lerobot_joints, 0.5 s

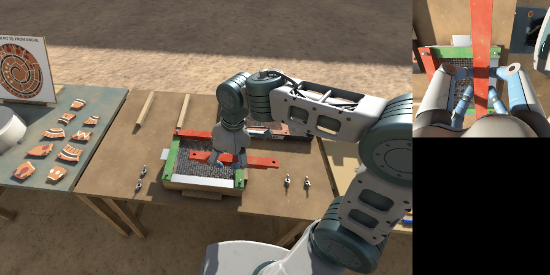R joints 41 -95 5 107 0 67 -83, 384 165 152, 0 0 -100, -74 68 0, 42, tips 0 -30 156, 31 0 157, 0 31 157, -30 0 157. Torso joints 520. Base. Head 9 50. Camera 16 175 688, 64 10 -77, 16 -99 0
{"j1.pos": 41.3, "j2.pos": -95.5, "j3.pos": 5.2, "j4.pos": 107.3, "j5.pos": 0.2, "j6.pos": 67.3, "j7.pos": -83.5, "grip.pos": 26, "thumb_x.pos": 0.0, "thumb_y.pos": -30.3, "thumb_z.pos": 156.5, "index_x.pos": 30.8, "index_y.pos": 0.0, "index_z.pos": 156.8, "middle_x.pos": 0.0, "middle_y.pos": 30.7, "middle_z.pos": 156.6, "ring_x.pos": -30.4, "ring_y.pos": 0.0, "ring_z.pos": 156.7, "t1.pos": 520.3, "forward.pos": 0.0, "left.pos": 0.0, "turn_left.pos": 0.0, "pan.pos": 9.0, "tilt.pos": 50.0}

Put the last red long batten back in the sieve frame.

{"j1.pos": 35.7, "j2.pos": -102.2, "j3.pos": 15.8, "j4.pos": 101.1, "j5.pos": -0.5, "j6.pos": 63.3, "j7.pos": -70.6, "grip.pos": 17, "thumb_x.pos": 0.0, "thumb_y.pos": -18.6, "thumb_z.pos": 151.3, "index_x.pos": 10.4, "index_y.pos": 0.0, "index_z.pos": 147.6, "middle_x.pos": 0.0, "middle_y.pos": 10.8, "middle_z.pos": 148.5, "ring_x.pos": -11.6, "ring_y.pos": 0.0, "ring_z.pos": 148.4, "t1.pos": 520.4, "forward.pos": 0.0, "left.pos": 0.0, "turn_left.pos": 0.0, "pan.pos": 8.9, "tilt.pos": 50.0}
